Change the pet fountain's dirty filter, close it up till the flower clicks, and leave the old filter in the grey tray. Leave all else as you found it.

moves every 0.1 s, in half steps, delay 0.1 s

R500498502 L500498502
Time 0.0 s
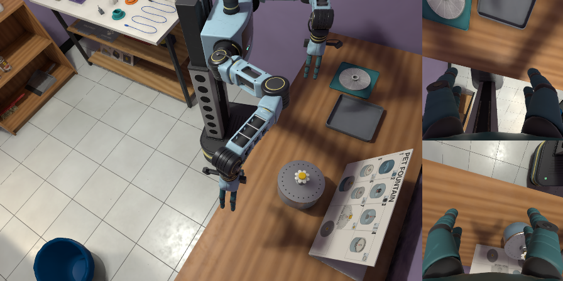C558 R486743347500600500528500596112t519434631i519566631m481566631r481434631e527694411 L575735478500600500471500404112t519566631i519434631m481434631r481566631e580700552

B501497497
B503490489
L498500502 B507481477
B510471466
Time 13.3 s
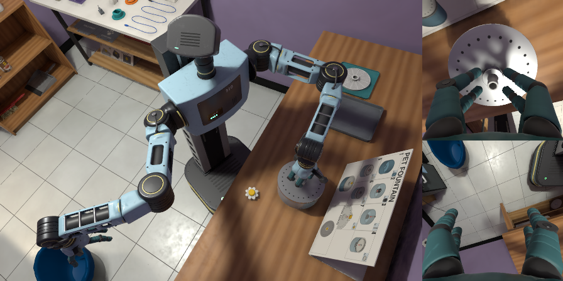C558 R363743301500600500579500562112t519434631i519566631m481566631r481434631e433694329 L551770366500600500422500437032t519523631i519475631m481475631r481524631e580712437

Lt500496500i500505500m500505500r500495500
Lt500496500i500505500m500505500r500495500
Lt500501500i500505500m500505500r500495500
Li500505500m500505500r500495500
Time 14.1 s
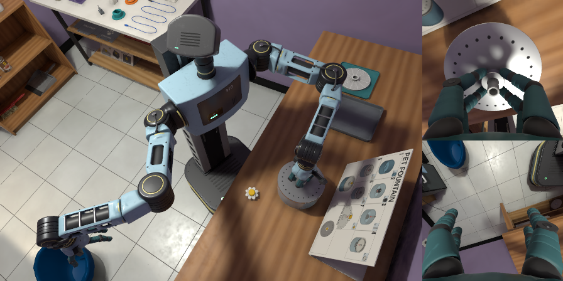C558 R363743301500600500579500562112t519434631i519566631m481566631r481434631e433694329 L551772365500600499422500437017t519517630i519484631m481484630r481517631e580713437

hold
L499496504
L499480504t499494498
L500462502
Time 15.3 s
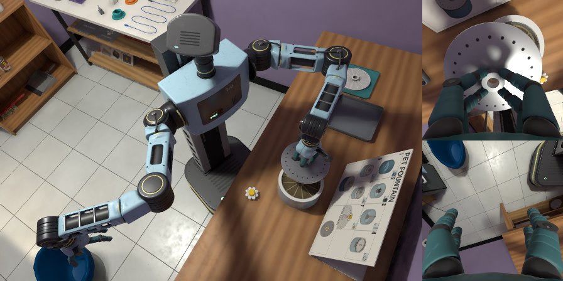C558 R363742301500600500579500562112t519434631i519566631m481566631r481434631e433694329 L557757384500600498422499437015t520516629i519485630m481485630r481516630e587706456

L538532627
L535546622
L533566610
L527586596
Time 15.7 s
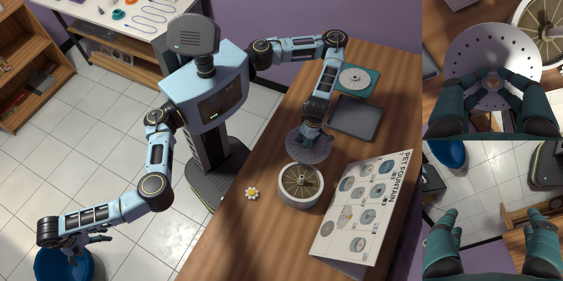C558 R363742301500600500579500562112t519434631i519566631m481566631r481434631e433694329 L563764405500600498422499437015t519516630i519485630m481485630r481516630e587708479

L520606571
L512616547
L506608525
L503590515
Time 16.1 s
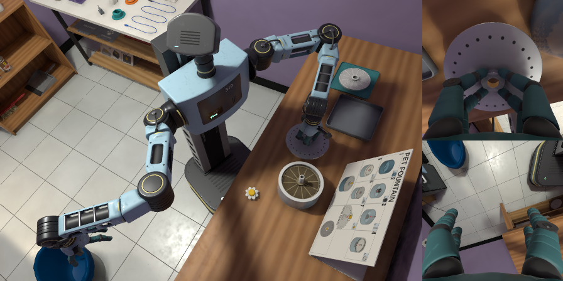C558 R363742301500600500579500562112t519434631i519566631m481566631r481434631e433694329 L566783415500600500422500437015t519516630i519485630m481485630r481516630e585713487

L501564508
L499544504
L498522502
hold
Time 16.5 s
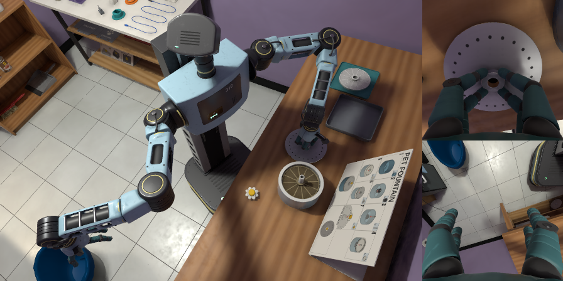C558 R363742301500600500579500562112t519434631i519566631m481566631r481434631e433694329 L566793416500600500422500437015t519516630i519485630m481485630r481516630e585716487

hold
Li501517493m501515494r501483493
hold
hold
hold
L500500500
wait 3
Lt499495499i501509497m501508497r501491497
L500498502t501500500i500499500m500500501r500499500
L500494502t500502500i500498500m500498500r500502500
L500490502t500504500i500496500m500496500r500504500
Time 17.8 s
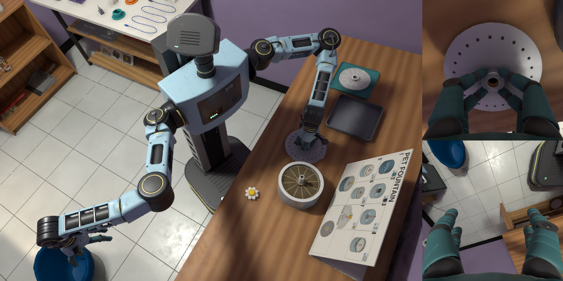C558 R363742301500600500579500562112t519434631i519566631m481566631r481434631e433694329 L566793415500600499422500437017t520517630i519483631m481484631r481517631e585716487

L500478502t499511500i500489500m500488500r500511500
L498462498t499515501i500485500m500485500r500514500
L493442484t499510501i500489500m500489500r500511500
L488424465i500495500r500505500e510482467
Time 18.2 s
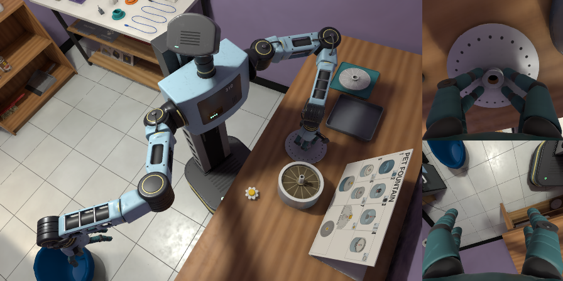C558 R363742301500600500579500562112t519434631i519566631m481566631r481434631e433694329 L566788415500600499422500437042t519530631i519472631m481472631r481528631e585714487

L483414446t499500500m500499500e514478444
L480412429t500499500
L474418418
L471426411
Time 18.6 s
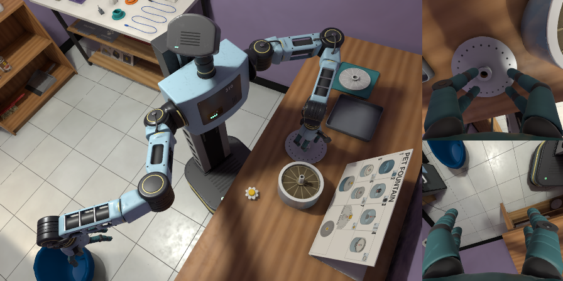C558 R363742301500600500579500562112t519434631i519566631m481566631r481434631e433694329 L563774405500600499422500437046t518531631i519469631m481469631r481531631e588711475

L468436407
L469444401
L468454397
L467464394
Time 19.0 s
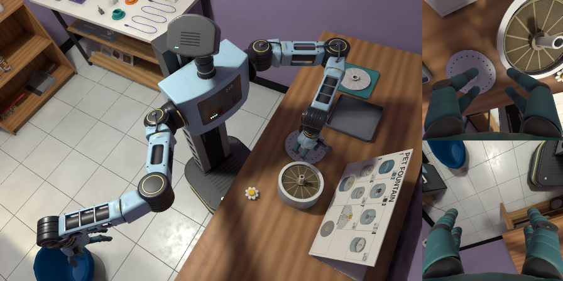C558 R363742301500600500579500562112t519434631i519566631m481566631r481434631e433694329 L558763388500600500422500437045t519531631i519469631m481469631r481531631e587708456

L466476396
L469488403
L477502427
L486512453
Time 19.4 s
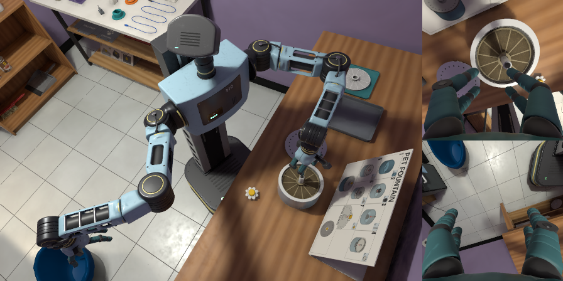C558 R363743301500600500579500562112t519434631i519566631m481566631r481434631e433694329 L552759370500600501422500437045t519531631i519469631m481469631r481531631e581707439

L494514479
hold
hold
hold
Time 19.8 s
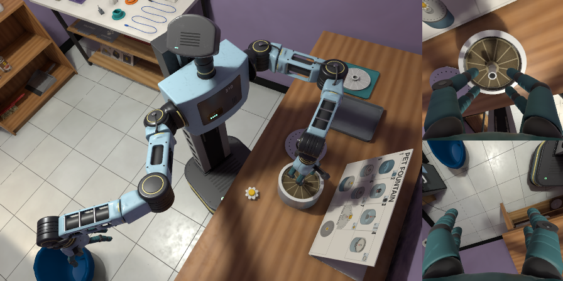C558 R363742301500600500579500562112t519434631i519566631m481566631r481434631e433694329 L551760365500600500422500437045t519531631i519469631m481469631r481531631e580708436

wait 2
L501498504
hold
L501498504
hold
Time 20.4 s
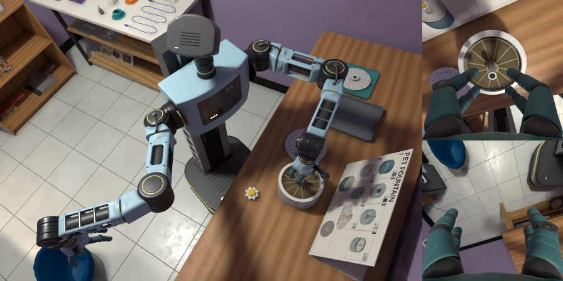C558 R363743301500600500579500562112t519434631i519566631m481566631r481434631e433694329 L551760365500600499422500437045t519531631i519469631m481469631r481531631e580708437

hold
L502514502t500495500i500505500m500504500r500495500
L502532502
L502552502t500495500m500504500
L502562502t500495500i500505500m500504500r500495500
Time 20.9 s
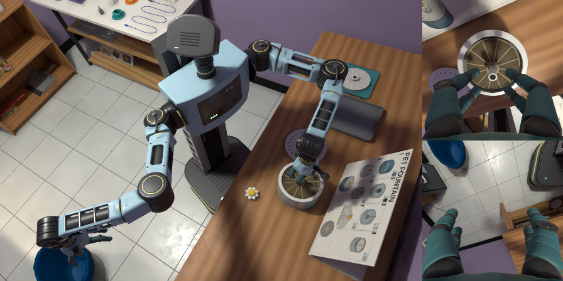C558 R363743301500600500579500562112t519434631i519566631m481566631r481434631e433694329 L551764365500600500422500437038t519527631i519473631m481472631r481528631e580710437

L499560504t500495500m500504500
L500552502t500495500i500505500m500504500r500496500
L500538502t500495500i500504500m500504500r500496500
L502524502t500495500i500504500m500504500r500496500
